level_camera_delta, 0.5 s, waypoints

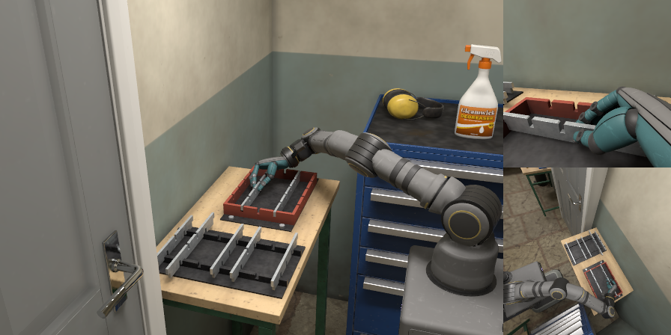R 2 703 1348, -37 64 -67, -90 -7 42, 0, tips 12 33 104, 20 45 105, 5 45 105. Base. Camera 731, -1 43 90, 100 2 0

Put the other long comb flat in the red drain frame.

R501502500t502513495i499493497m499493496 B500500500
